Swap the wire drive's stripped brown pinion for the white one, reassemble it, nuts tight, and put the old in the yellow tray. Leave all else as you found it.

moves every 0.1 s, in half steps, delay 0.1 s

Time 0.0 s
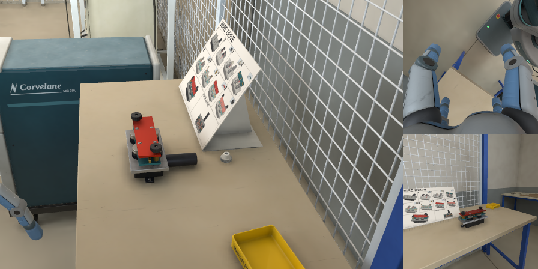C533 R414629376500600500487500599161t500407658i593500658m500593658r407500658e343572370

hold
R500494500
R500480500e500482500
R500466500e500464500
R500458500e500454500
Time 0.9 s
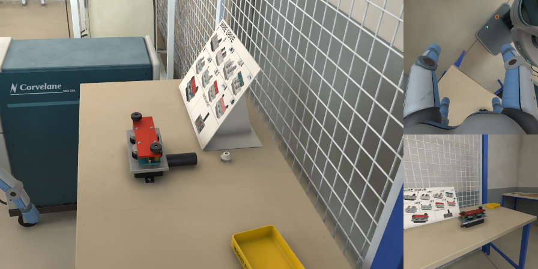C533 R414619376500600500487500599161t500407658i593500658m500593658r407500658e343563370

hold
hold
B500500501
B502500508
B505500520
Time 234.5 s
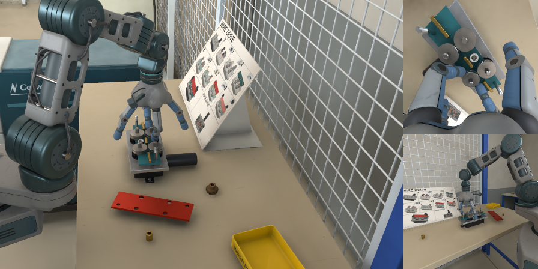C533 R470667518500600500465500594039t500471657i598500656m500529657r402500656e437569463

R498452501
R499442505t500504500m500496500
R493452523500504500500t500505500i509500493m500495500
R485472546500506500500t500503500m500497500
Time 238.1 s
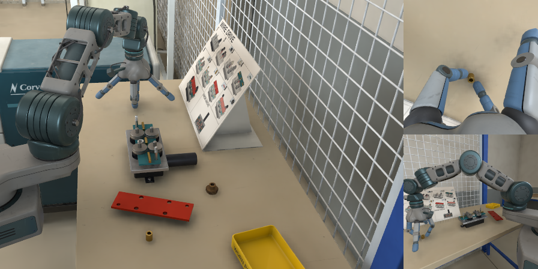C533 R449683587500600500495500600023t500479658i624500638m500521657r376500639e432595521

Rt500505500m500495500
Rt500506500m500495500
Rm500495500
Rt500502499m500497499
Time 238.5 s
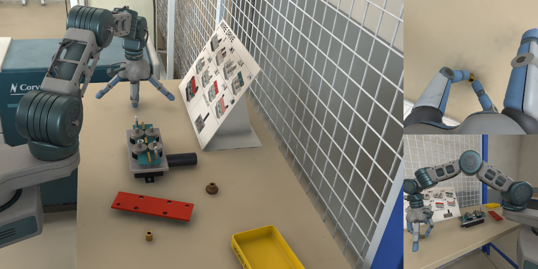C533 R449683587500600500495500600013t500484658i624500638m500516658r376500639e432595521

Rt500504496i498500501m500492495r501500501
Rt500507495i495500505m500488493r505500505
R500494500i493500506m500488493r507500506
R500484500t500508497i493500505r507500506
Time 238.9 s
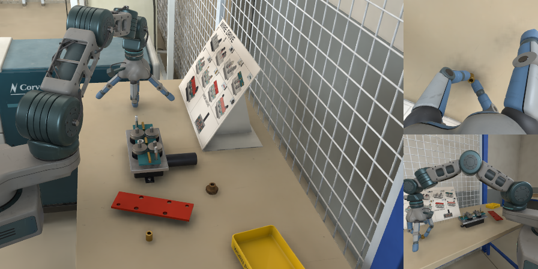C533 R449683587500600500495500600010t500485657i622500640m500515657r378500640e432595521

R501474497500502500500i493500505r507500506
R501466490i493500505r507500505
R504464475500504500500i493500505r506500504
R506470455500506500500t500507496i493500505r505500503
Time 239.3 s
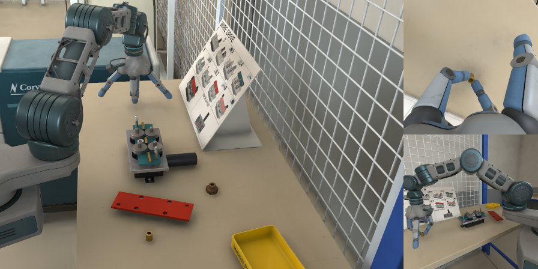C533 R449678587500600500496500600010t500486657i613500646m500515657r386500647e432592519

R511470433500508500500i493500505r506500504
R513464416500510500500i493500504r507500504
R516458405501512502500i494500503m500488494r507500504
R515458400499512503500
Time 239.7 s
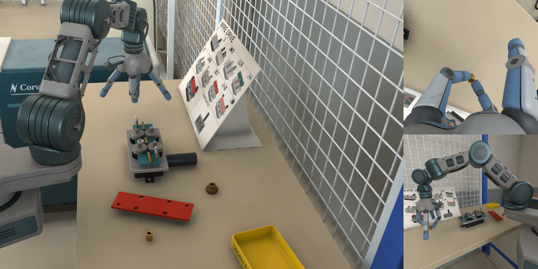C533 R451671574501600500502500600010t500486657i605500652m500515657r393500651e433583507

R516458398498512501500i496500502r504500502
R516458398498512501500i496500502r504500502
R516458398498514501500
R517458399498514501500i497500501r503500501
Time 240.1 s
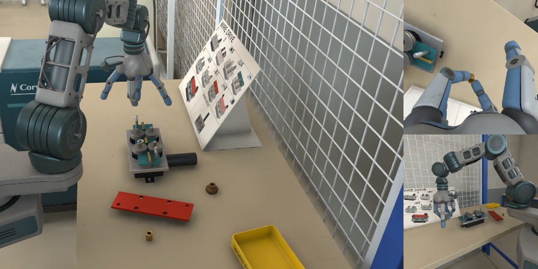C533 R454662553500600501511499599010t500486657i600500655m500515657r399500654e433573487

R515464407497512502500
R512472418497510502500
R510484438498508501500
R504496460
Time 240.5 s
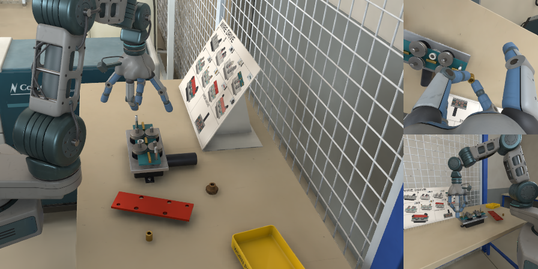C533 R457655533500600501520499598010t500486657i597500656m500515657r402500655e432567469

R502502480498502501500
hold
hold
hold
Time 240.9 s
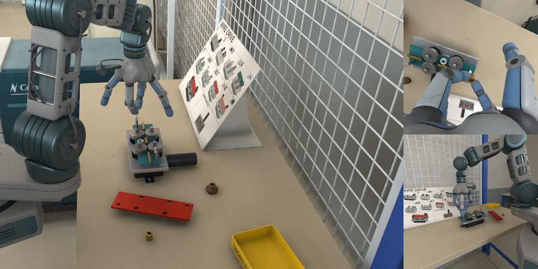C533 R458654528500600500522500598010t500486657i597500656m500515657r402500655e431566465

hold
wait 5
R501504497
R500510496
R501512497
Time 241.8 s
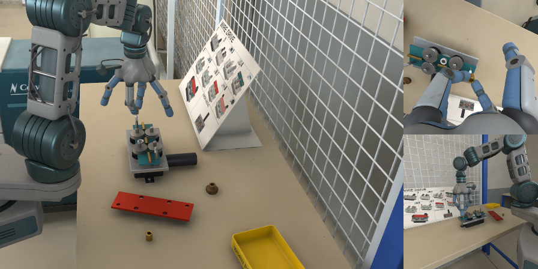C533 R458654528500600500522500598010t500486657i597500656m500515657r402500655e431566465

R500510500
R500508500
R500506500
R500504500
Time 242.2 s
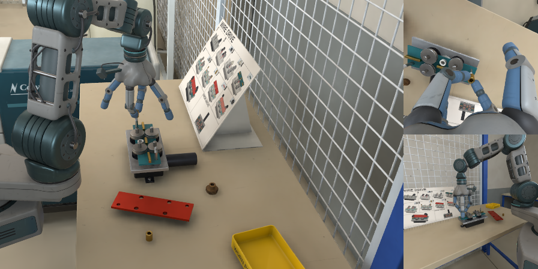C533 R458657527500600500522500598010t500486657i597500656m500515657r402500655e431566465

hold
hold
hold
R500508500
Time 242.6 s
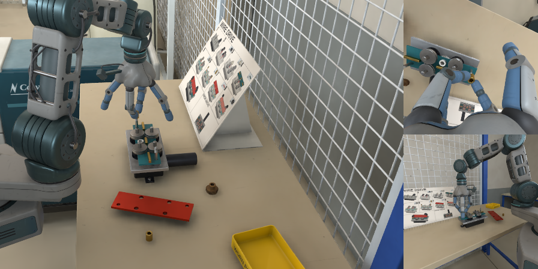C533 R458658527500600500522500598010t500486657i597500656m500515657r402500655e431566466

R500518500
R500526500
R499528498e508508505
R499526498e507508503
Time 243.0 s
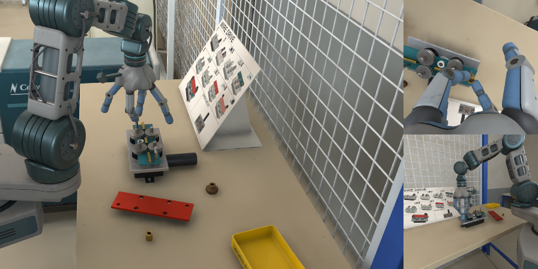C533 R458660527500600500522500598010t500486657i597500656m500515657r402500655e432567467

R502522499e505506504
R500516500
R500510500
hold
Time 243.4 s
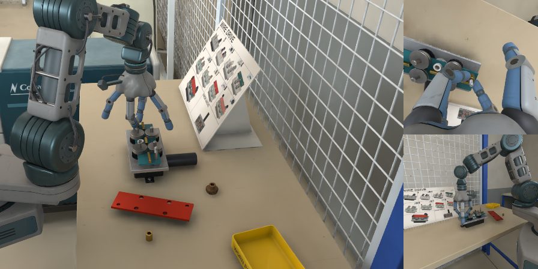C533 R458666527500600500522500598010t500486657i597500656m500515657r402500655e433568468

R500502500
hold
hold
Rt500505498m500490495r501500500
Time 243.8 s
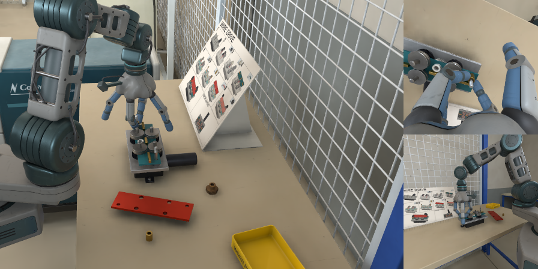C533 R458666527500600500522500598010t500486657i597500656m500515657r402500655e433568468

Rt500502499m500497498r501500500
Rt500499500m500501500r499500500
Rt500497500m500503500r499500500
Rt500495500m500504500
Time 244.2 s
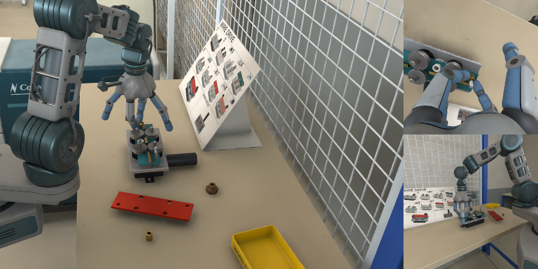C533 R458666527500600500522500598012t500485657i597500656m500516657r403500655e433568468

Rm500504500
Ri505500498r496500498
hold
R500498500m500502500r496500498
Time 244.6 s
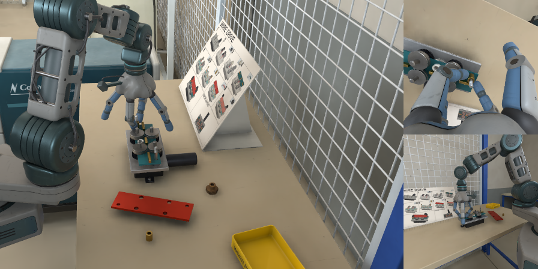C533 R458666527500600500522500598019t500481657i599500655m500519657r400500655e433568468

R502488499i502500499
R502474499t500499500
R500456500i509500495r491500495
R499448498i514500491r486500491
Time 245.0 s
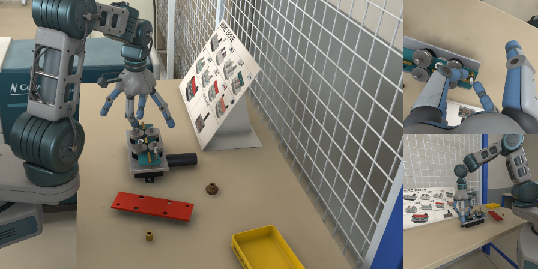C533 R458663527500600500522500598022t500480657i602500654m500521657r397500653e433568467

R500454493i514500490r484500489
R502466485i513500490r487500490
R507486468i510500492r491500493
R510500450t500499500r494500495
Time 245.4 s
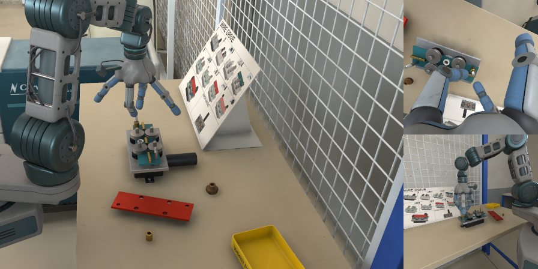C533 R458654525500600500522500598022t500480657i618500643m500521657r381500642e431566463

R514510426i504500497
R518512408i502500498
R520514397
R521514394
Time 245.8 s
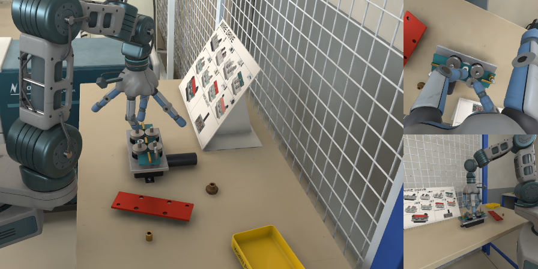C533 R461656511500600500522500598023t500479657i623500639m500521657r376500638e429565452

R519514395
R520514397
R522516396
R522520396
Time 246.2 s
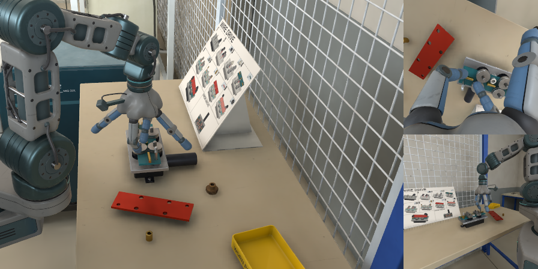C533 R466659487500600501522499598023t500479657i624500638m500521657r376500638e425563438

R520526397
R520532400
R520534400
R520534400
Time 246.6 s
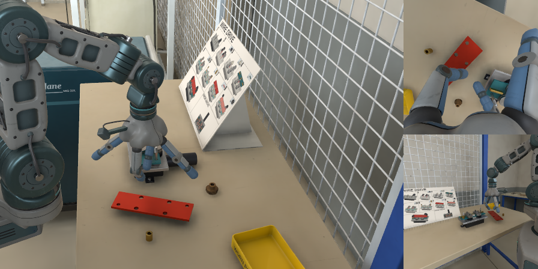C533 R470665465499600501522500598023t500479657i624500638m500521657r376500638e421563429

R520534400
R519534403
R517530411e510504473
R513526425
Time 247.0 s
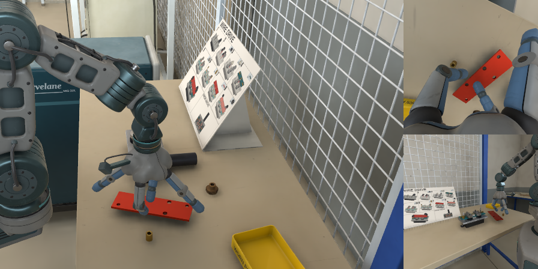C533 R475672444499600501522500598023t500479657i624500638m500521657r376500638e421564423

R511518447
R507512468
R504504484
hold
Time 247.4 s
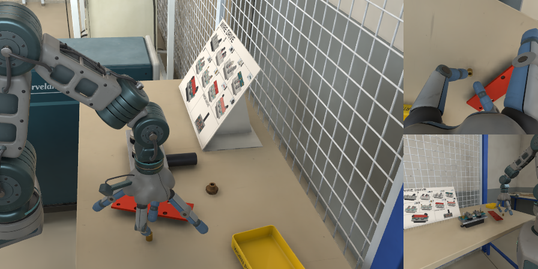C533 R477676434499600500522500598023t500479657i624500638m500521657r376500638e423564420

hold
R499500503
hold
hold
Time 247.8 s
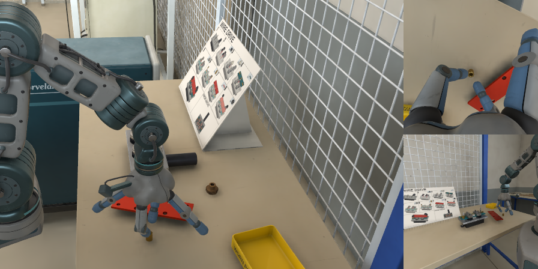C533 R477676434500600500522500598023t500479657i624500638m500521657r376500638e423564420

hold
R501510502
R501520502
R500528500
R500528500
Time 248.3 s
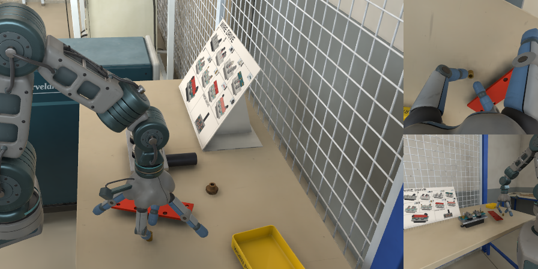C533 R477679434500600500522500598023t500479657i624500638m500521657r376500638e425565420

R498520501
R500510500
R500504500
hold
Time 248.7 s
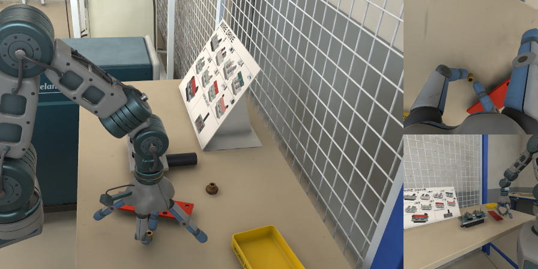C533 R477682434500600500522500598023t500479657i624500638m500521657r376500638e428565421

hold
Rt500504500m500496500
R500500500
Rt500504500
Rt500504500m500496500
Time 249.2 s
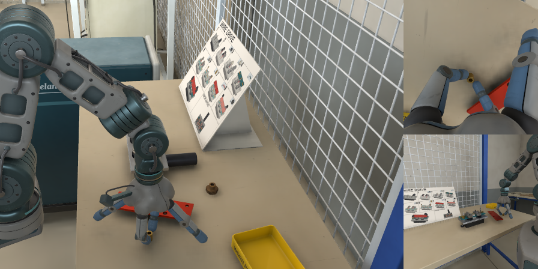C533 R477682434500600500522500598020t500481657i624500638m500519657r376500638e428566421

Rt500504500m500496500
Rt500504500m500496500
Rt500501499m500498499
Rt500504497i497500503m500494496r502500502
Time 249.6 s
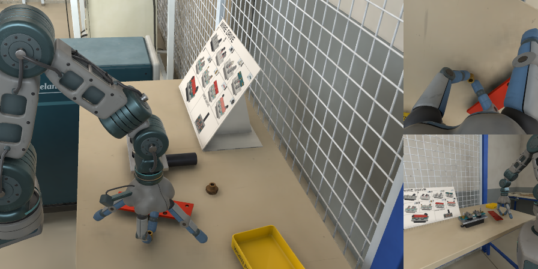C533 R477682434500600500522500598012t500485658i624500638m500516658r376500638e428566421

Rt500506496i493500506m500489494r506500505
Rt500507497m500489494r507500506
R500498500i493500505r507500506
R500490500t500506497i493500505r507500505
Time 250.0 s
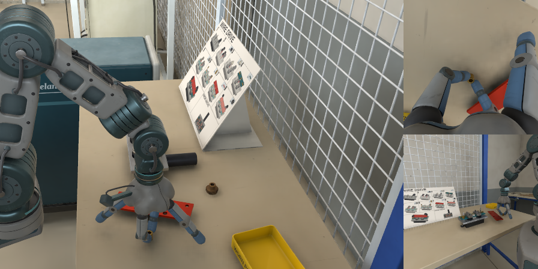C533 R477682434500600500522500598010t500486657i618500643m500515657r382500643e428566421

R500480500i493500505r507500505
R500470504i493500505r507500505
R500466512i493500505r507500505
R500468531i493500504r507500505
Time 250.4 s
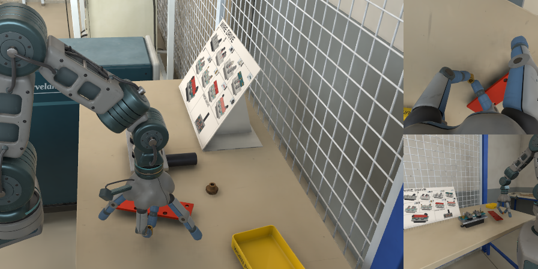C533 R477678435500600500522500598010t500486656i610500649m500515657r389500649e425565420

R499472549i493500504
R500468570r501500501
R498462583i494500503r497500498
R499458592
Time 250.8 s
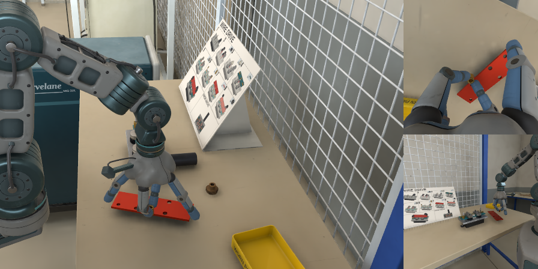C533 R476671446500600500522500598010t500486656i603500653m500515657r394500652e423564423

R499458596
R499458596i497500501
R499458596
R498458594
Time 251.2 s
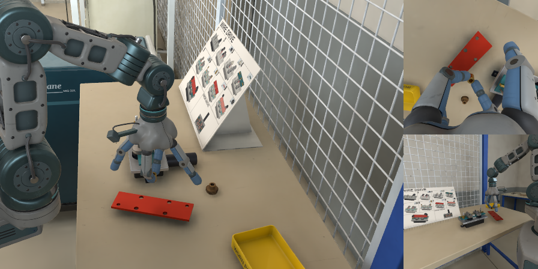C533 R476662466500600500522500598010t500486656i598500655m500515657r392500651e423563429

R499460592
R499470580
R499482566
R500494547
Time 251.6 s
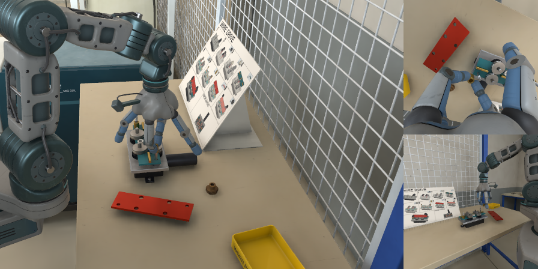C533 R476654484500600500522500598010t500486656i597500656m500515657r391500651e427564437

R500500528
R500502512
hold
hold
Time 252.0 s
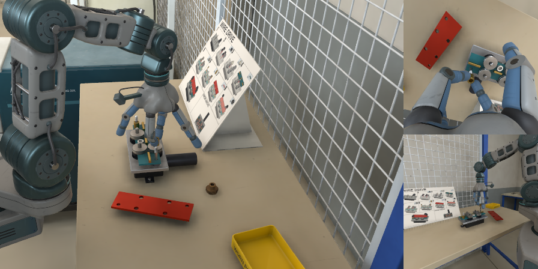C533 R476654490500600500522500598010t500486656i597500656m500515657r391500651e429564441

hold
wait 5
R499506498
R499510498
R499512498
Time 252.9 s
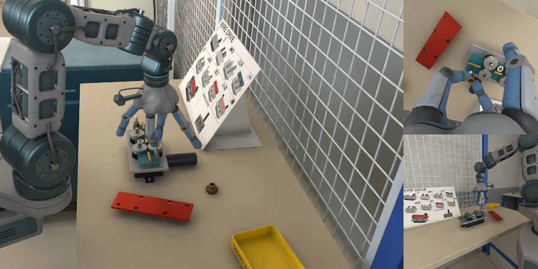C533 R475655489500600500522500598010t500486656i597500656m500515657r391500651e429564441

R500510500
R500508500
R500508500
hold
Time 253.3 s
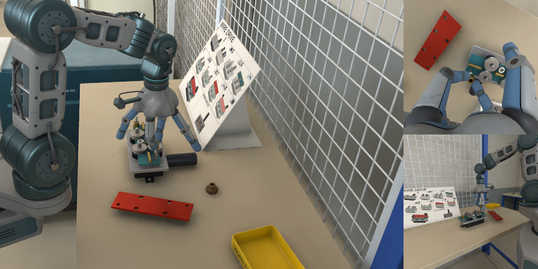C533 R475657489500600500522500598010t500486656i597500656m500515657r391500651e429564441

hold
hold
R500508500
R500518500
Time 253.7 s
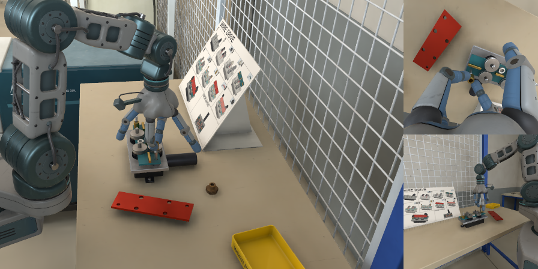C533 R475658489500600500522500598010t500486656i597500656m500515657r391500651e429564442

R500526500
R500526500
R499526498
R500522500
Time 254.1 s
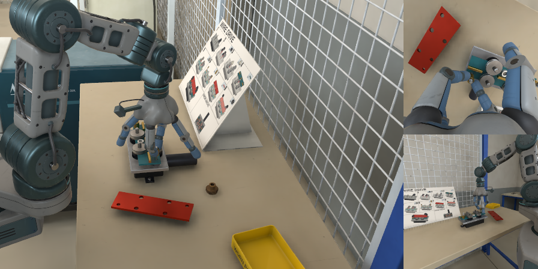C533 R475662489500600500522500598010t500486656i597500656m500515657r391500651e431564443

R500516500
R500510500
R499506498
hold
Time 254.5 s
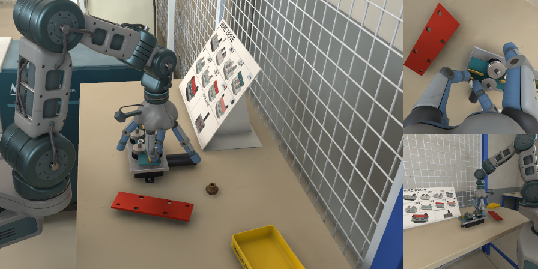C533 R475666489500600500522500598010t500486656i597500656m500515657r391500651e432565444

R500500500
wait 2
Rt500503499m500494497
Rt500501500m500501500
Rt500498500m500502500
Rt500496500m500504500
hold
Rt500498500
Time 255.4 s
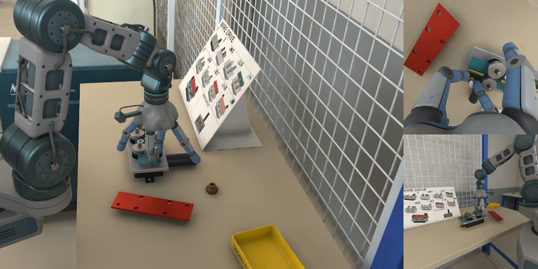C533 R475666489500600500522500598016t500483657i597500656m500518657r391500651e432565444

Rt500498500i512500493m500502500r493500495
Ri515500492r489500492
R500494500t500498501i520500488m500501501
R500484500i515500490m500501501r491500492
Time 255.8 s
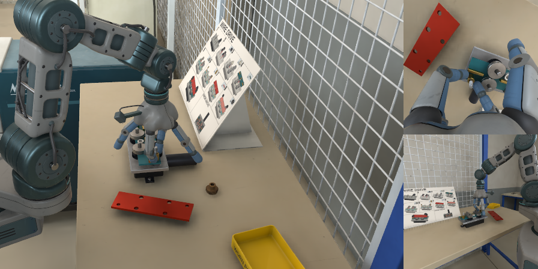C533 R475666489500600500522500598021t500480657i608500650m500520657r385500646e432565444

R500470500i512500491
R500456500i507500494r495500496
R500454500i505500496
R500464500r498500498e494500485
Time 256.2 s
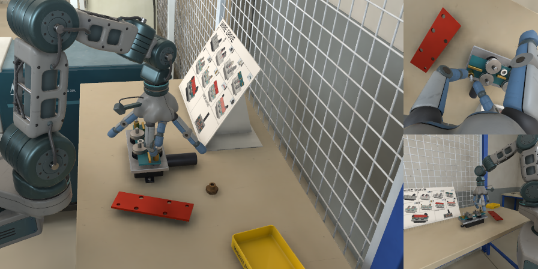C533 R475659489500600500522500598023t500479658i622500640m500521658r378500640e430564442

R500480500
Ri501500499
R500498500
hold
